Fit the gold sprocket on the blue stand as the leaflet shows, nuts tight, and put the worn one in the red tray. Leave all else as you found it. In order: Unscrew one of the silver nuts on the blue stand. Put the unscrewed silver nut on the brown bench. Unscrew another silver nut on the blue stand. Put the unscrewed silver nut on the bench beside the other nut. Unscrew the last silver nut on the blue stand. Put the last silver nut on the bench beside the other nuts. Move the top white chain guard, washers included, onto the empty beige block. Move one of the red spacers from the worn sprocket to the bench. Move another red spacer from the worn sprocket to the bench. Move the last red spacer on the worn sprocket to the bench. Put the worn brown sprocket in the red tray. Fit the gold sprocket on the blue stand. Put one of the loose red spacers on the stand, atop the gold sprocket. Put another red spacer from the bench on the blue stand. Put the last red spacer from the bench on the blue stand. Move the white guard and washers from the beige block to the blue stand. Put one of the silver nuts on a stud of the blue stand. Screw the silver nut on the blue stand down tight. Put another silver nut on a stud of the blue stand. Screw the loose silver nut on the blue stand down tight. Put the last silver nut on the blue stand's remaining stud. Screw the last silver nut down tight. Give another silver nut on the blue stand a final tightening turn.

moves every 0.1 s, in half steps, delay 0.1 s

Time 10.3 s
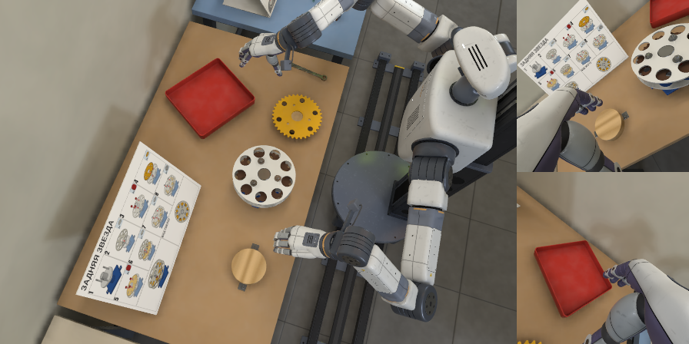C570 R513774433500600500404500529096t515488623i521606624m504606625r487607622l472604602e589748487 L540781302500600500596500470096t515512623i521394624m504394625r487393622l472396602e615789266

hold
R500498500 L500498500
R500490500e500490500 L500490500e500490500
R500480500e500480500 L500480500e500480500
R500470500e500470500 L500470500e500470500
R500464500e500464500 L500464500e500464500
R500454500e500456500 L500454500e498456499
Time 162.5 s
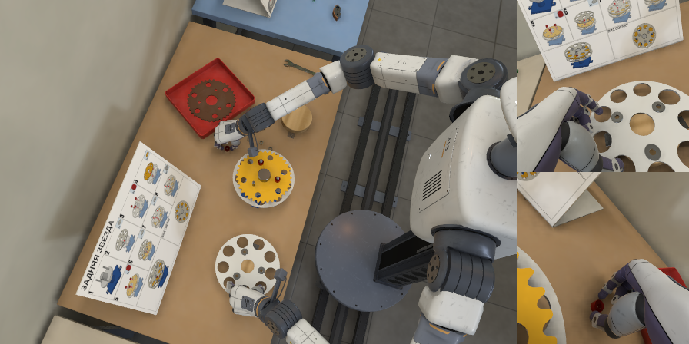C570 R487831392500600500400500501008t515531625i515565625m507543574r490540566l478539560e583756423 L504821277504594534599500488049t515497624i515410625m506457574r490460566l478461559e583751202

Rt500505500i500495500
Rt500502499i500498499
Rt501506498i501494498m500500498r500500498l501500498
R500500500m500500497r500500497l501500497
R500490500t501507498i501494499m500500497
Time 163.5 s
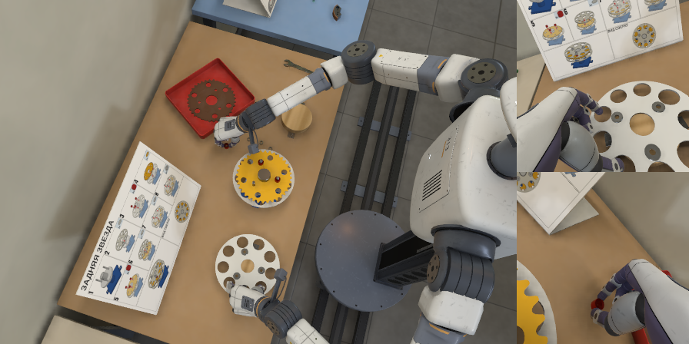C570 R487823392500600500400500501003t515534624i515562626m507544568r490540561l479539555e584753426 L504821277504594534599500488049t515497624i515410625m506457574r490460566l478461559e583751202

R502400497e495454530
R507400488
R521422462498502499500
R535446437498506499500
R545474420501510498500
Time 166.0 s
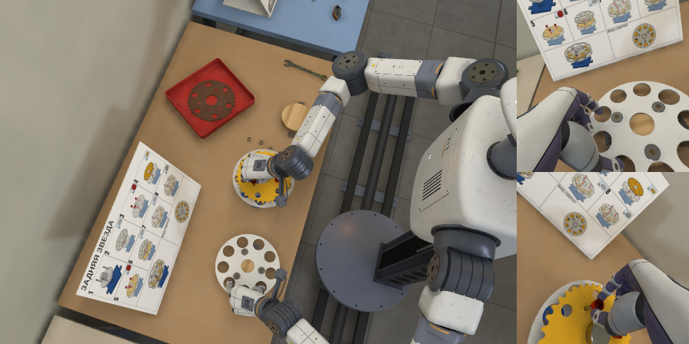C570 R509802352502600507402501519004t515534624i516561625m507545567r490542559l478540553e577754416 L504821277504594534599500488049t515497624i515410625m506457574r490460566l478461559e583751202

hold
hold
hold
R500512500
R500524500
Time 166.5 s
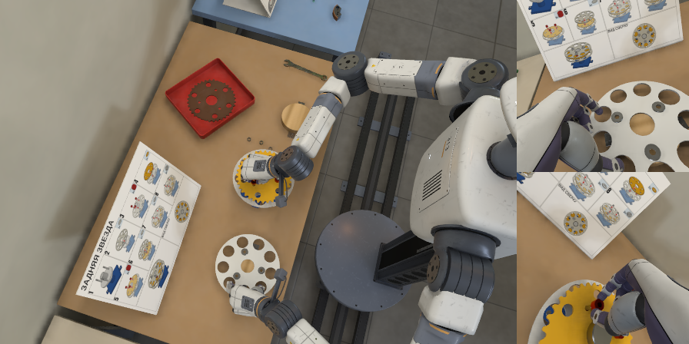C570 R509802352502600507402500519004t515534624i516561625m507545567r490542559l478540553e577754416 L504821277504594534599500488049t515497624i515410625m506457574r490460566l478461559e583751202

R500530500
R500526500t500504499i501496499
R500516500t500501500i500498500
Rt500499500i500501500
Rt500497500i499503500
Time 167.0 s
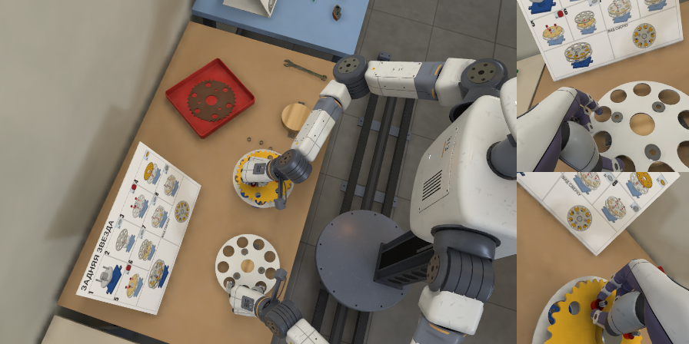C570 R509808352502600507402501519005t515533625i516562626m507545567r490542559l478540553e578756415 L504821277504594534599500488049t515497624i515410625m506457574r490460566l478461559e583751202

Rt500495500i500505500
Rt500493500i500507500m500500502r500499503l500499502
Ri500504500r500498503l501498503
Rr500498504l501498503
Rt500499500m499500502r500499503l501499502
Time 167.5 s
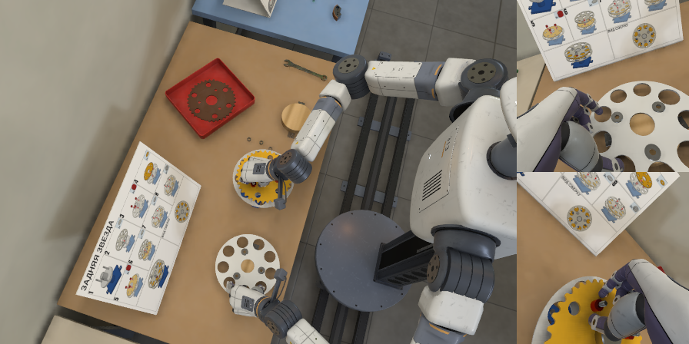C570 R509808352502600507402500519016t515525625i515569626m507545568r490540562l479539556e578756415 L504821277504594534599500488049t515497624i515410625m506457574r490460566l478461559e583751202

Rl500500502
Rm500500502r500500502
Rm500500502
Rm500500502l500500501
Rm500500502r500501501
Rm500500502l500501501
Rm500500502
R500488500e495490504
R500468500m500499501e491482506
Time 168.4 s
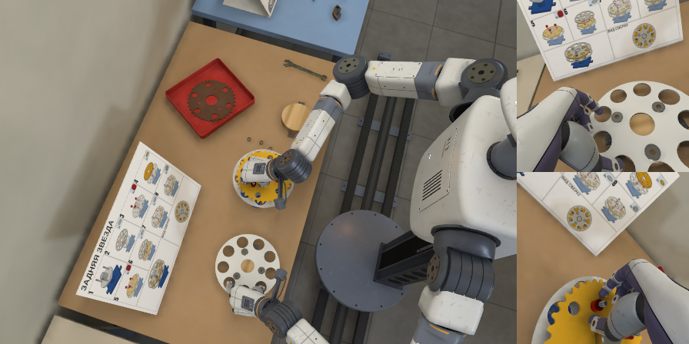C570 R509808352502600507402500519016t515525625i515569626m506544573r490540566l479539559e578756415 L504821277504594534599500488049t515497624i515410625m506457574r490460566l478461559e583751202

R497448489497496501500t500489500i499511500e488478504
R497440467493492500500t500478500i499522500e484480495
R490450440484486499500e482486484
R487474414475478499500i500511499
R483494398469472500500
